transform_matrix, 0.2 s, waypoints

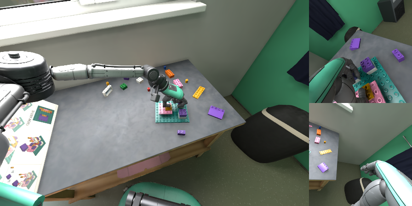R 394 -339 378, 0 0 -100, 100 0 0, 96, tips 15 -12 123, 21 106 124, 4 106 125, -13 107 122, -28 104 102. L 521 17 36, -2 1 -100, -22 98 1, 18, tips 17 -24 104, 17 -70 108, 7 -44 73, -10 -41 64, -21 -39 59. Base. Head 12 40. Camera 173 18 508, 59 16 -79, 20 -98 -4
right matrix: 0.001 1.000 0.000 0.394 1.000 -0.001 0.001 -0.339 0.001 0.000 -1.000 0.378; gripper: 0.096; thumb: 0.015 -0.012 0.123; index: 0.021 0.106 0.124; middle: 0.004 0.106 0.125; ring: -0.013 0.107 0.122; little: -0.028 0.104 0.102
left matrix: -0.976 -0.217 -0.017 0.521 -0.217 0.976 0.006 0.017 0.015 0.009 -1.000 0.036; gripper: 0.018; thumb: 0.017 -0.024 0.104; index: 0.017 -0.070 0.108; middle: 0.007 -0.044 0.073; ring: -0.010 -0.041 0.064; little: -0.021 -0.039 0.059
base: 0.000 0.000 0.000
head: 0.210 0.697

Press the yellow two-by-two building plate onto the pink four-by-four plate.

right matrix: 0.001 1.000 0.000 0.395 1.000 -0.001 0.001 -0.339 0.001 0.000 -1.000 0.376
left matrix: -0.975 -0.224 -0.010 0.521 -0.224 0.975 -0.001 0.017 0.010 0.002 -1.000 0.032; gripper: 0.019; thumb: 0.017 -0.023 0.106; ring: -0.010 -0.040 0.066
base: -0.001 0.000 0.001
